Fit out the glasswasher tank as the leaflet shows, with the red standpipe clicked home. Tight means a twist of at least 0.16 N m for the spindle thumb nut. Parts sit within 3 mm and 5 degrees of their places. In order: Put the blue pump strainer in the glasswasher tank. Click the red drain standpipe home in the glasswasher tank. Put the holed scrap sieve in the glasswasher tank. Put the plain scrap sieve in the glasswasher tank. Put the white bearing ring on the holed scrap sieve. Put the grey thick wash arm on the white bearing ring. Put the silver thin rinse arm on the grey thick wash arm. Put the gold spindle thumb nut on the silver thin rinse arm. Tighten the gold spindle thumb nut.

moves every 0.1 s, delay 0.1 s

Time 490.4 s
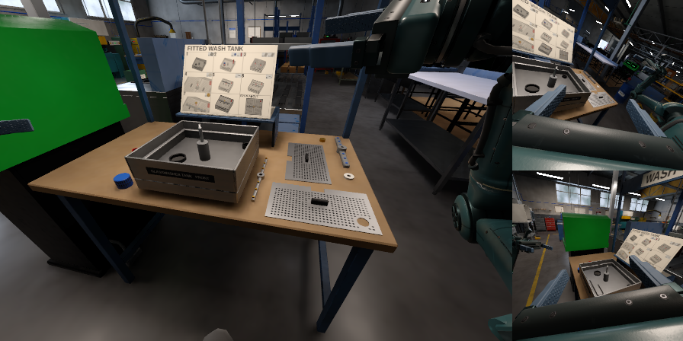C534 R517500330419507559555472579110e598562304 L411527318583506556555475421110e382587251 E490534

hold
B501502498
B505506492
B511512484
B517518476
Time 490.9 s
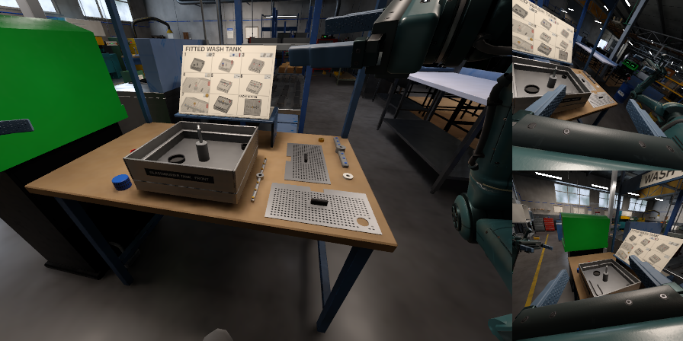C534 R517500330419507559555471579110e598562304 L411527318583506556555475421110e382587251 E490534

B521523470
B525527464
B528530460
B530533457
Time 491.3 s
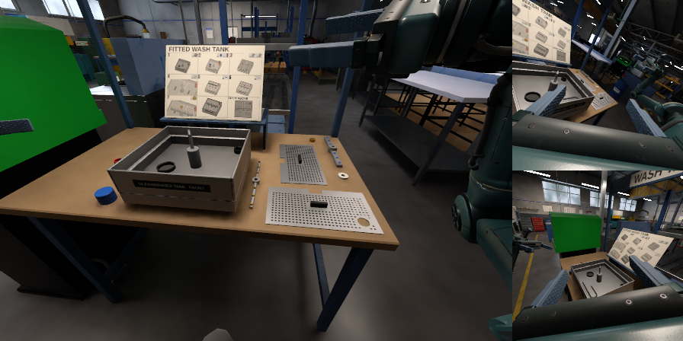C534 R517500330419507559555471579110e599562304 L411527318583506556555475421110e383587248 E490534

B531534456
B532533455
B531532456
B528530459
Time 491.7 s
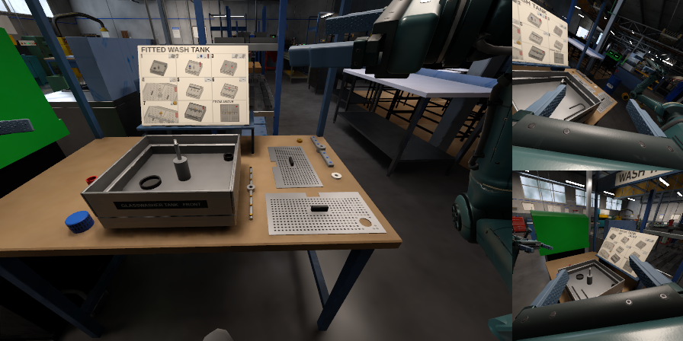C534 R517500330419507559555472579110e599562304 L411527318583506556555475421110e383587247 E490534

B525527463
B522523469
B517519475
B512513483
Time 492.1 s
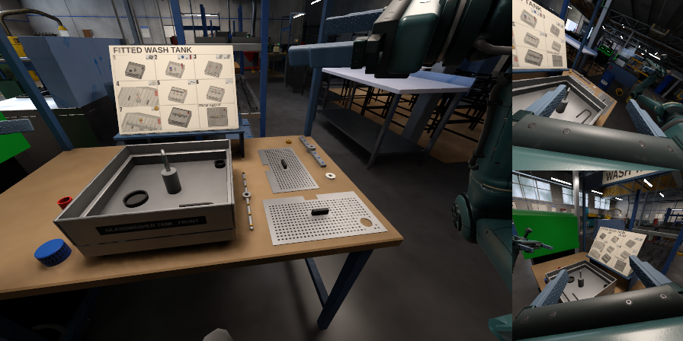C534 R517500330419507559555472579110e599562304 L411527318583506556555474421110e383587249 E490534

B506507491
hold
hold
hold
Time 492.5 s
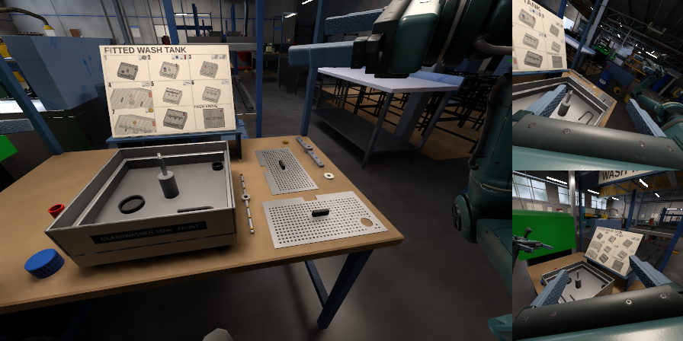C534 R517500330419507559555472579110e598562304 L411527318583506556555475421110e382587251 E490534

hold
hold
R500496500e500496500 L500496500e500496500
R500488500e500488500 L500488500e500488500
R500480500e500480500 L500480500e500480500
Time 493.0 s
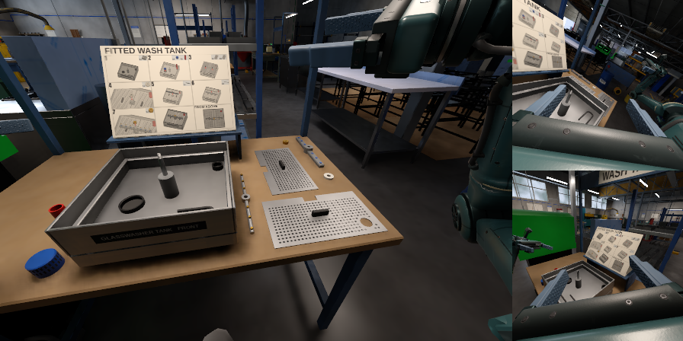C534 R517500330419507559555472579110e598562304 L411527318583506556555475421110e382587251 E490534

R500476500e499476501 L500475500e499476501
R500474500e499475502 L500474500e498475501
R500476500e499476501 L500476500e499477501
R500481500e501480499 L500481500e501480500
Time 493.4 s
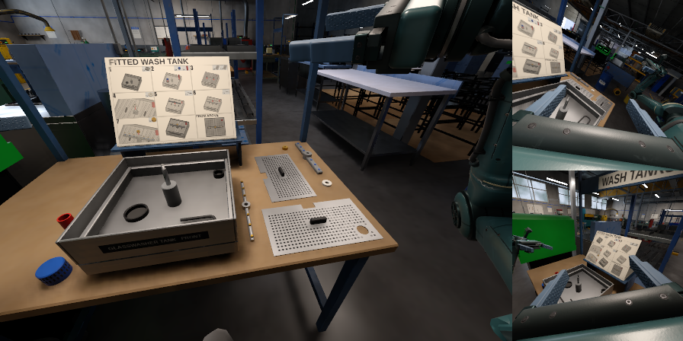C534 R517499330419507559555472579110e598561304 L411526318583506556555475421110e381586251 E490534

R500487500e502486497 L500487500e503485498
R500494500
hold
hold
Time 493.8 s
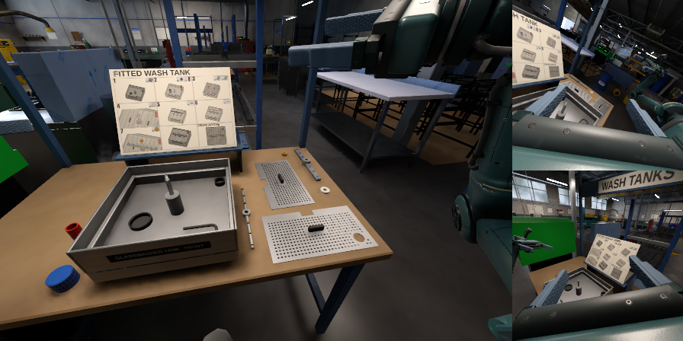C534 R517501330419507559555471579110e598563304 L411528318583506556555475421110e382587251 E490534

hold
hold
L496511498499499503466
L491524497497497507500
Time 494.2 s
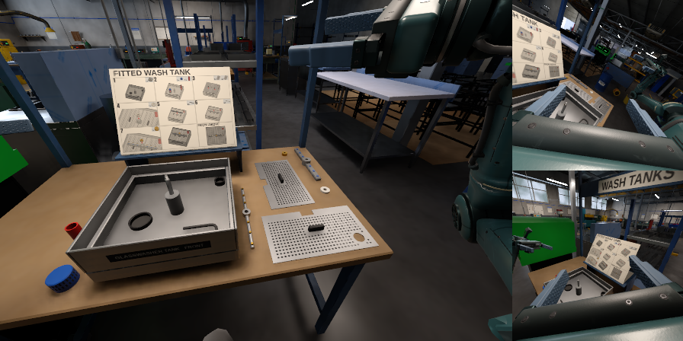C534 R517500330419507559555472579110e598562304 L411528318583507556555475421110e382587251 E490534

L485537494495495511500
L481546492494494514500
L479550490493493515500
L479550488493492515500e503511471
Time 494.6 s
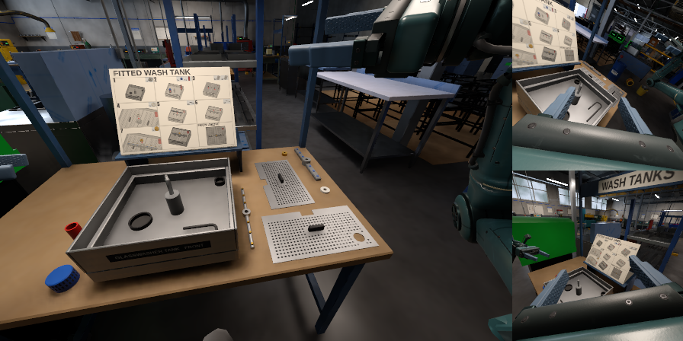C534 R517500330419507559555472579110e598562304 L404545315575525561566480427076e381590241 E490534

L478549487492492514500e505511472
L478548488491491513500e505510473
L479547488491491513500e506509474
L480546488491491513500
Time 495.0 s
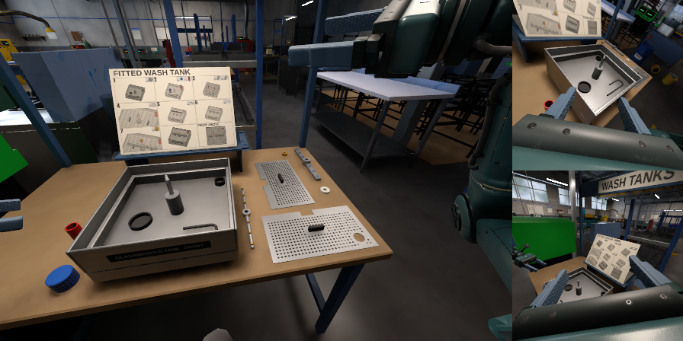C534 R517500330419507559555472579110e598562304 L394567310559547566578487439076e383595228 E490534

L481544489490490512500
L481544491490490512500
L483544493490490511500
L485544494490489510500
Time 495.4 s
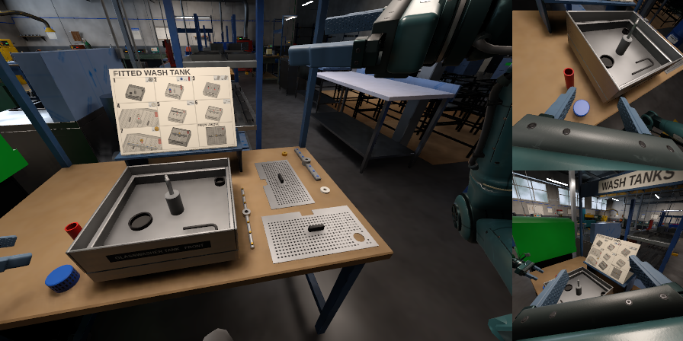C534 R517500330419507559555472579110e598562304 L387584306541563565587494451076e386598217 E490534

L489542499491491508500e509506488
L494538504494494506500e509507495
L499529508497497503500
L501518508498498501500
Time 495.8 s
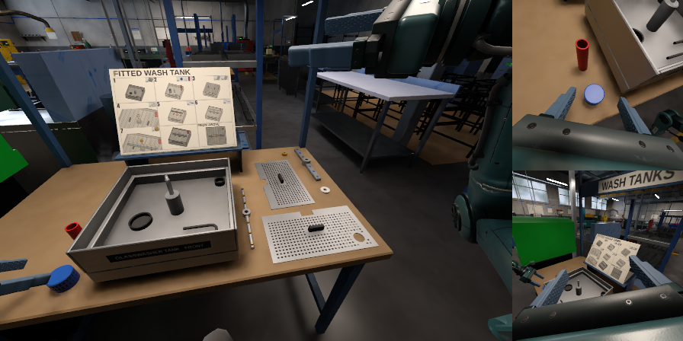C534 R517500330419507559555472579110e598562304 L382605305524576561593500464076e390601212 E490534

L501509504499499501500
hold
hold
hold
hold
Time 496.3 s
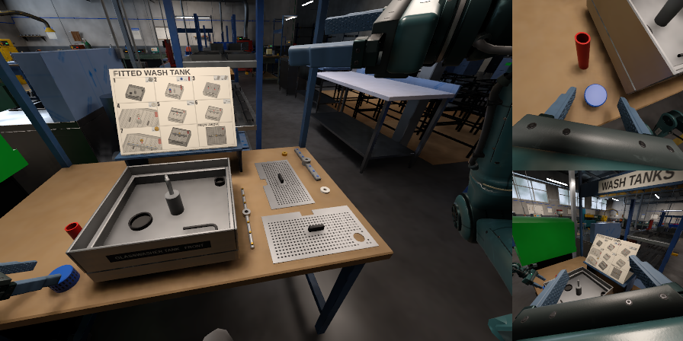C534 R517500330419507559555472579110e598562304 L382608307522577560593500465076e391602212 E490534

L501508504
L502516507
L502518507501500499500
L502517506
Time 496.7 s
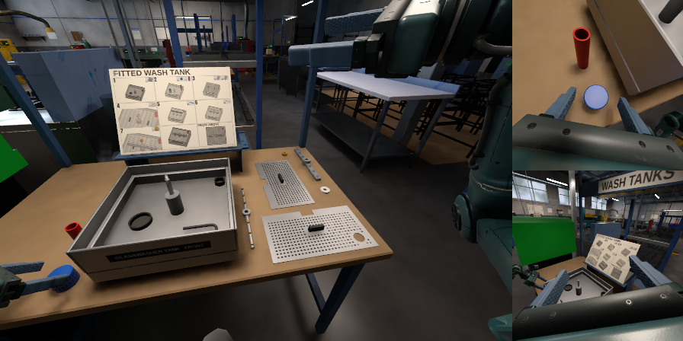C534 R517500330419507559555472579110e598562304 L383612309523577560593500464076e391603212 E490534

L502515506500500500500
L502513505
L501507503
hold
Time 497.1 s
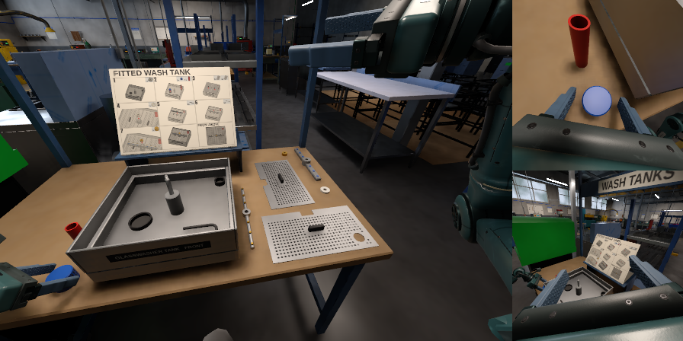C534 R517500330419507559555472579110e598562304 L384619311523576560593500464076e393604212 E490534

hold
L500500500500500500462
hold
hold
hold
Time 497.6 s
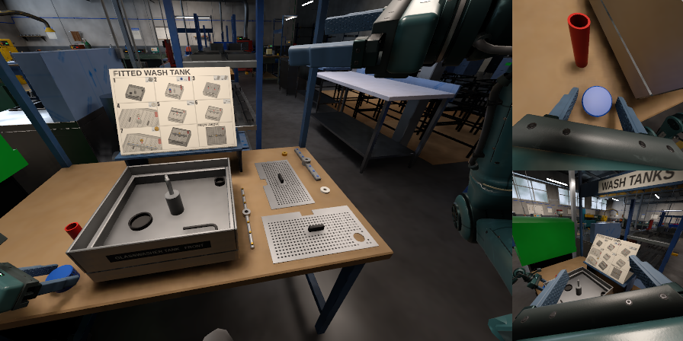C534 R517500330419507559555472579110e598562304 L384619311523576560593500464068e394605212 E490534

hold
hold
hold
hold
L500488500
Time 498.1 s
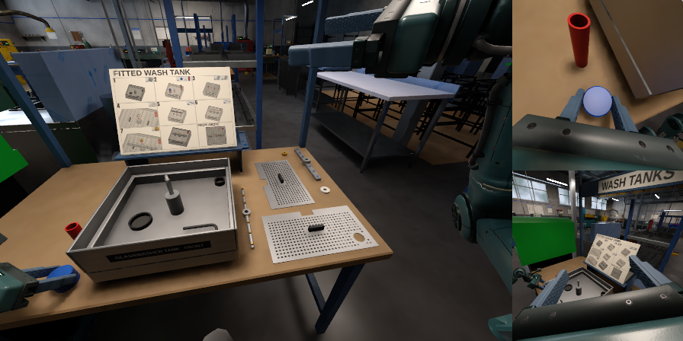C534 R517500330419507559555472579110e598562304 L384619311523576560593500464048e394605212 E490534

L501475501e493496507
L504462502500498500500e489493512
L506454503500496500500e485489515
L507450504500495500500e482485518
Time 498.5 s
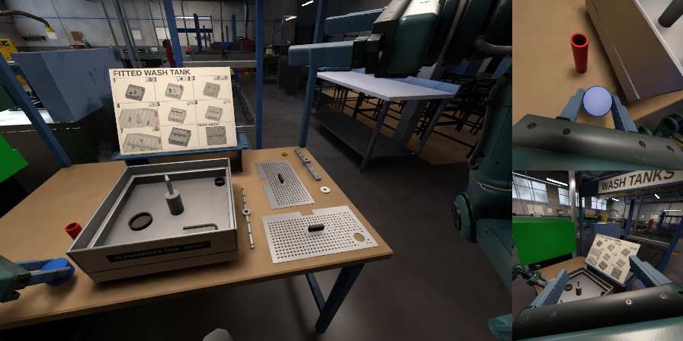C534 R517500330419507559555472579110e598562304 L384609312522576561594500466048e391603215 E490534

L510450506500495500500e481483522
L514452509500494500500e481481526
L518454513500491500500e482478530
L523460519500489500500e483476533
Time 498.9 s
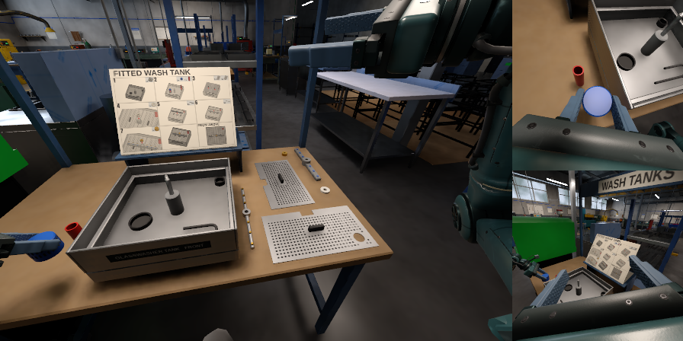C534 R517500330419507559555472579110e598562304 L389587314517577562596500473048e383595225 E490534

L529470524501487500500e482470531
L533486527501485499500
L536501529501484499500
L537514530501486499500e513501538
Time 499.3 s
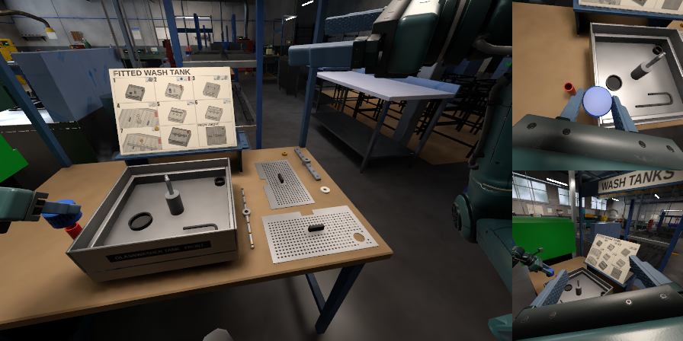C534 R517500330419507559555472579110e598562304 L401574324504577564600500493048e376584240 E490534

L534522527500487500500e514503531
L526527523500490500500e512505520
L518529518500493500500e506503509
L509525512e502503501
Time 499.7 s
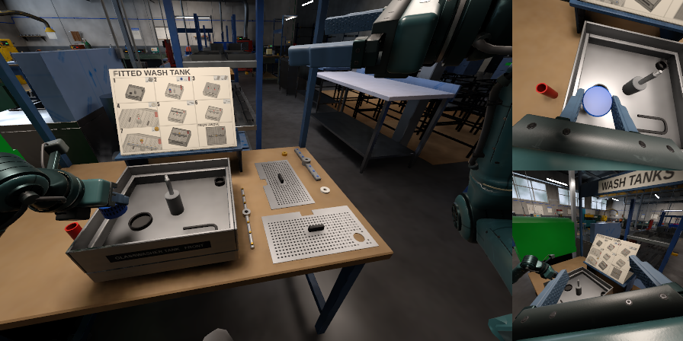C534 R517500330419507559555472579110e598562304 L415581335493577564599500511048e382585254 E490534

L503518507500499500500e501504497
L500510503
hold
hold
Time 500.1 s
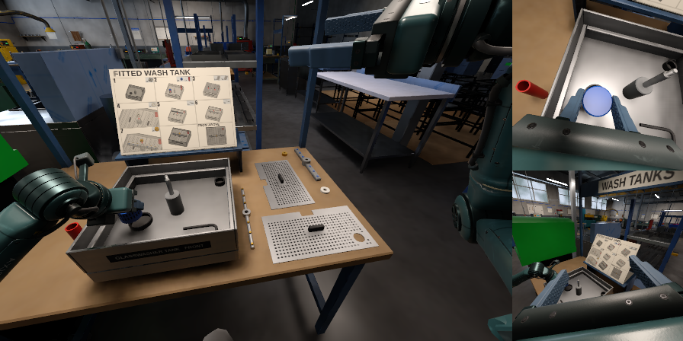C534 R517501330419507559555472579110e598563304 L418591339490577563599500516048e383586254 E490534

hold
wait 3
L499505506
L498509512
L498512513
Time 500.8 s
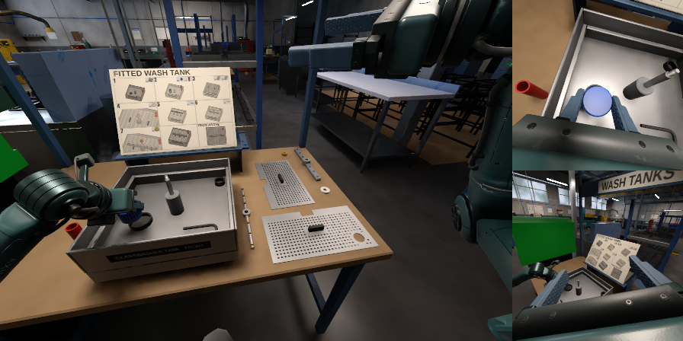C534 R517501330419507559555472579110e598563304 L418591340490577563599501516048e383587254 E490534

L499512511
L500512507
L500511503
L499509501
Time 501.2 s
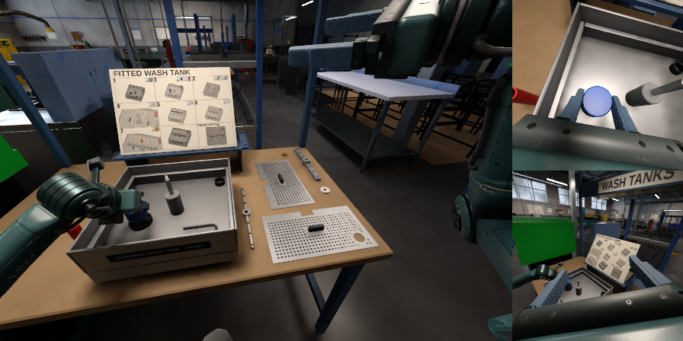C534 R517501330419507559555472579110e598563304 L417597345490577563599500515048e385588255 E490534

L499508500
L500508500
L500508500
L500508500
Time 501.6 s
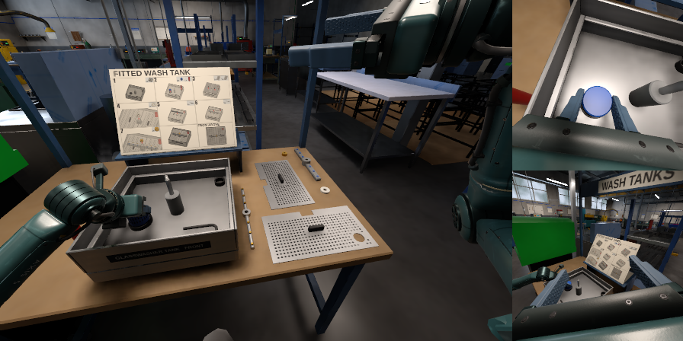C534 R517501330419507559555472579110e598563304 L417601345490577563599500516048e385589253 E490534

L500507500
L500505500
hold
hold
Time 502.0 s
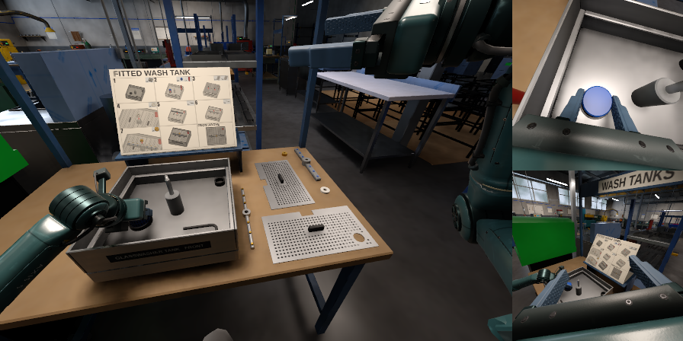C534 R517501330419507559555472579110e598563304 L417604345490577563599500516048e385590252 E490534

L500501499500500500500
hold
hold
hold
L500501500499500500514
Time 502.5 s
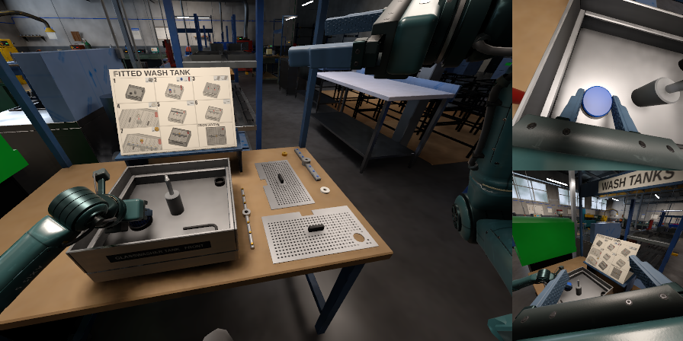C534 R517501330419507559555472579110e598563304 L417604345490576564599500516048e385590252 E490534

hold
L500501500500500500500
hold
hold
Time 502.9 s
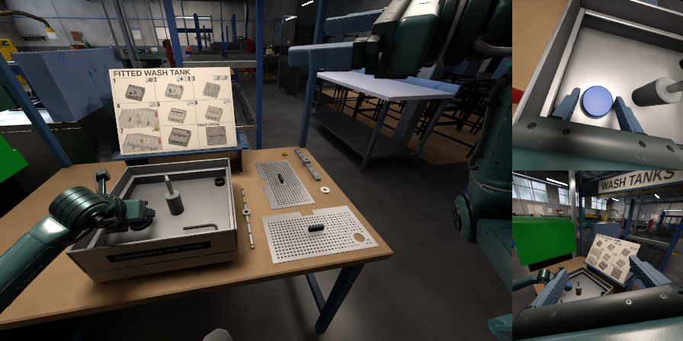C534 R517501330419507559555472579110e598563304 L417604345490577563599500516062e385590252 E490534

hold
L501489496
L500476492500500500492
L493465487501501500500
L484461483502501500500
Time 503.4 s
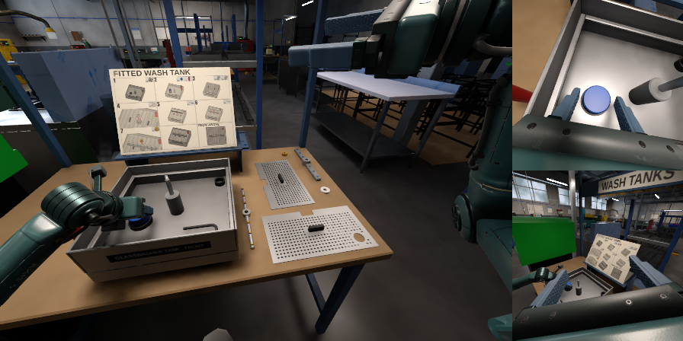C534 R517501330419507559555472579110e598563304 L417601344490577564599500516062e384589252 E490534

L473464480503503501500
L463472479504505501500
L457483478503507500500e475477451
L455494479503509500500
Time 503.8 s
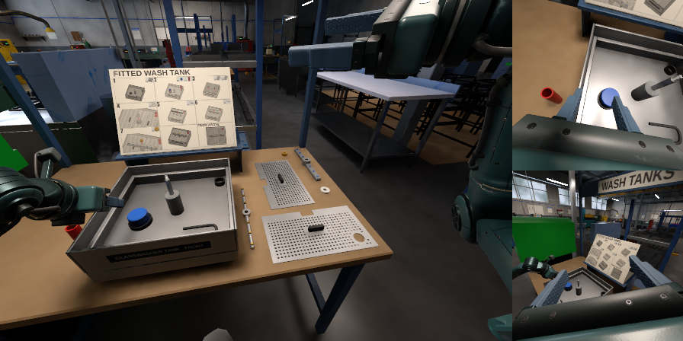C534 R517501330419507559555472579110e598563304 L406584335492573567599500511054e375580243 E490534

L457504482502510500500
L461512486501511500500e497493458
L468520493501509500500
L474529501501506500500
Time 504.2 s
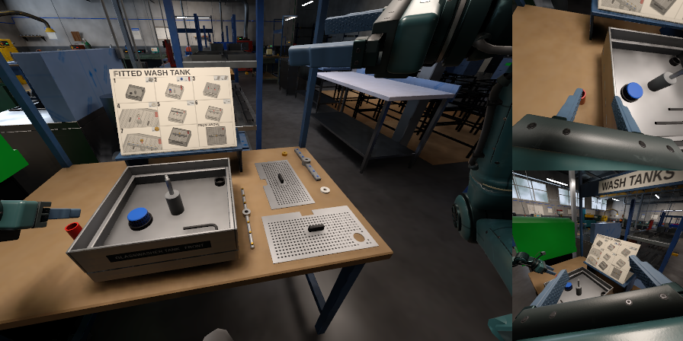C534 R517500330419507559555472579110e598563304 L387585328503571570600500496054e368572221 E490534

L483526507500504501500
L493520509
L498511507
L500505502500500500500
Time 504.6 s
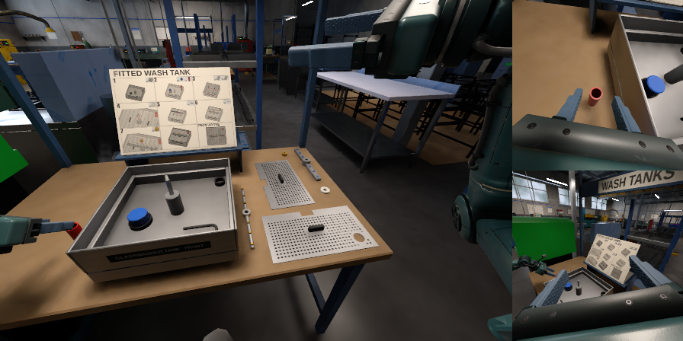C534 R517501330419507559555472579110e598563304 L379594329507571570599500490054e371576219 E490534

hold
hold
hold
L501507504
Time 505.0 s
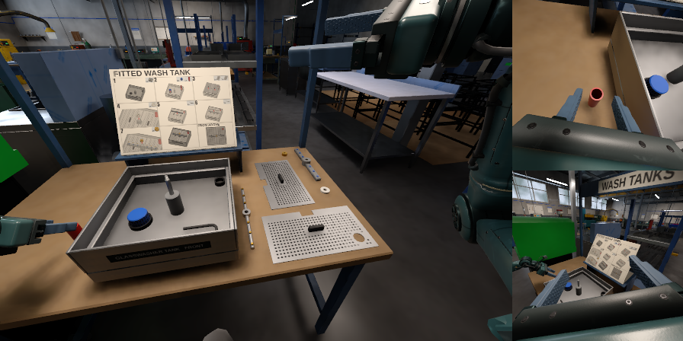C534 R517501330419507559555472579110e598563304 L379597330507571570599500489054e371577219 E490534

L501514507
L501516508
L501515507
L501514507
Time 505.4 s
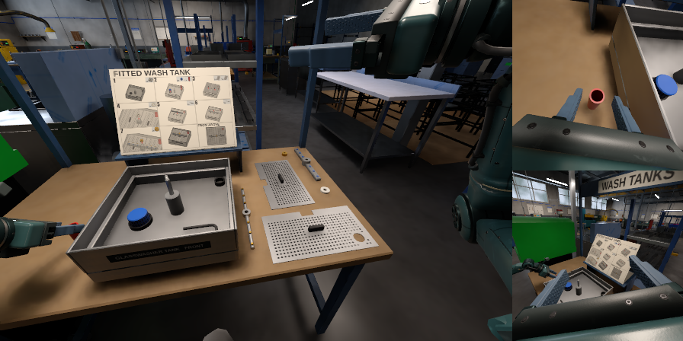C534 R517501330419507559555472579110e598563304 L380602333507571570599500489054e372579221 E490534

L500511506
L501507503
hold
hold
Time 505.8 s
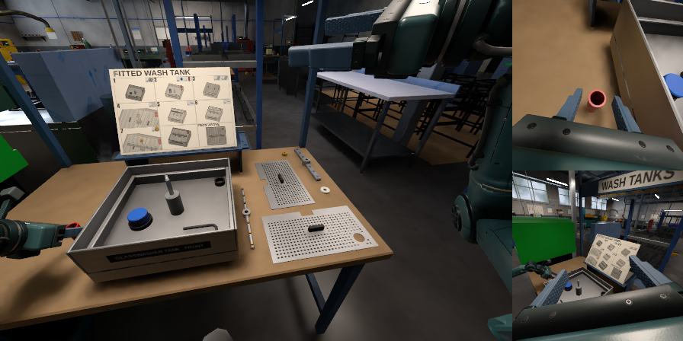C534 R517501330419507559555472579110e598563304 L380606335507571570599500489054e373582223 E490534

L499499500500500500462
hold
hold
L500500500
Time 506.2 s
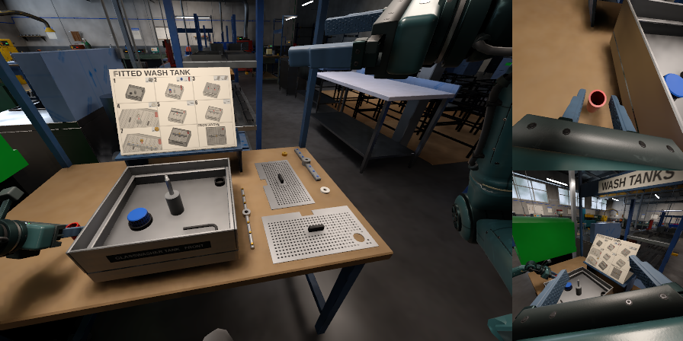C534 R517501330419507559555472579110e598563304 L380606335507571570599500489039e373582223 E490534

hold
hold
hold
hold
L500489500
